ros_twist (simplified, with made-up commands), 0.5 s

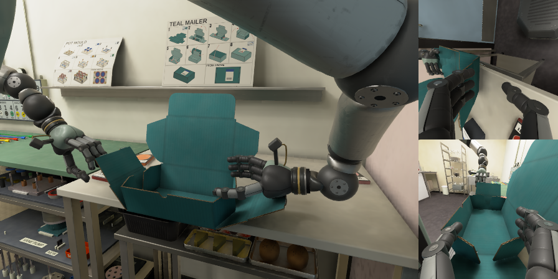R 470 -282 97, 1 99 -11, 99 1 16, 99, tips 0 -58 146, 23 58 147, 0 58 148, -23 64 146. L 418 99 89, 2 -71 -71, 0 71 -71, 50, tips 0 34 145, 23 -33 147, 0 -33 147, -23 -33 147. Base. Camera -68 -441 315, 91 35 -21, 36 -93 0

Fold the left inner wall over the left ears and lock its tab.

right_twist: {linear: {x: 0.002, y: 0.005, z: -0.004}, angular: {x: 0.01, y: -0.02, z: -0.01}}
right_gripper: {position: 0.047}
right_thumb: {thumb_x: 0.000, thumb_y: 0.042, thumb_z: -0.008}
right_index: {index_x: 0.000, index_y: -0.028, index_z: -0.001}
right_middle: {middle_x: 0.000, middle_y: -0.028, middle_z: -0.002}
right_ring: {ring_x: 0.000, ring_y: -0.028, ring_z: -0.001}
left_twist: {linear: {x: 0.062, y: -0.080, z: 0.040}, angular: {x: 0.00, y: 0.00, z: 0.00}}
left_gripper: {position: 0.050}
left_thumb: {thumb_x: 0.000, thumb_y: 0.000, thumb_z: 0.000}
left_index: {index_x: 0.000, index_y: 0.000, index_z: 0.000}
left_middle: {middle_x: 0.000, middle_y: 0.000, middle_z: 0.000}
left_ring: {ring_x: 0.000, ring_y: 0.000, ring_z: 0.000}
cmd_vel: {linear: {x: 0.000, y: 0.000}, angular: {z: 0.000}}
